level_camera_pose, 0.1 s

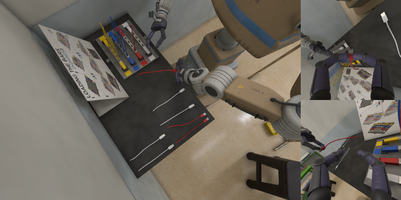R 17 726 468, -26 13 -96, -74 61 28, 36, tips 0 -26 146, 0 26 147. L 123 691 316, -21 82 53, -5 54 -84, 7, tips 0 12 130, 0 -12 131. Base. Camera 860, 0 97 25, 100 0 0
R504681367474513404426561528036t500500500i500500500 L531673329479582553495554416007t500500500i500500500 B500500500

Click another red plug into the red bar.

R509677362488497401430571506036 L528668330485573567480564426000t500491494i500514492
